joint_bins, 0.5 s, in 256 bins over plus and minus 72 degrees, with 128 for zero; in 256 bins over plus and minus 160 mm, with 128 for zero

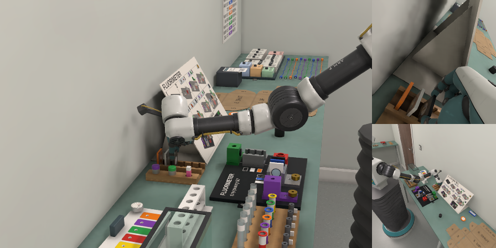R joints 43 20 41 -28 -90 109, 500 -552 51, 8 -14 -99, -49 -87 8, 21, tips 16 21 124, 16 71 125, 6 43 69, -10 40 61, -21 40 56. Torso joints 428. Base. Camera 816 883 670, -23 -91 -34, -97 25 -3

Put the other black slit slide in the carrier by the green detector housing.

128 131 146 129 112 118 18 128 128 128 128 128 128 128 129 123 128 129 126 128 129 125 128 128 128 128
